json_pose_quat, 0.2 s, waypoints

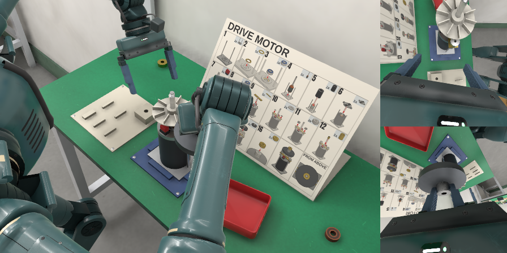R 426 -162 1061, 14 55 -82, -97 26 1, 32. L 419 88 986, 4 -51 -86, -100 -9 1, 104. Base. Camera 186 -603 1587, 30 62 -73, 90 -43 0
{"right": {"position": [0.426, -0.162, 1.061], "rotation": [0.233, -0.580, 0.758, 0.186], "gripper": 0.032}, "left": {"position": [0.419, 0.088, 0.986], "rotation": [0.182, 0.713, -0.649, 0.192], "gripper": 0.104}, "base": [0.000, 0.000, 0.000]}

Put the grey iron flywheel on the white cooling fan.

{"right": {"position": [0.412, -0.117, 1.087], "rotation": [0.229, -0.609, 0.733, 0.197], "gripper": 0.000}, "left": {"position": [0.418, 0.089, 0.986], "rotation": [0.182, 0.713, -0.649, 0.193]}}
